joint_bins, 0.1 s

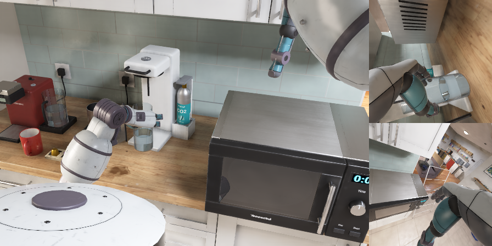R joints 164 18 -73 83 -86 109 -113, 599 62 623, 0 0 -100, 100 0 0, 119, tips 21 -14 152, 30 130 154, 6 130 155. L joints 34 43 43 117 34 -80 -58, 576 766 143, 29 77 -56, -94 35 0, 68, tips 21 -13 153, 30 -103 155, 6 -99 154. Torso joints 391. Camera 119 -321 822, 45 74 -50, 86 -50 2

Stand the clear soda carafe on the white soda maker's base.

128 128 128 128 128 128 128 255 128 128 128 128 128 128 128 128 128 132 132 124 119 128 132 127 115 128 128 128 128 128 128 128 128 128 128
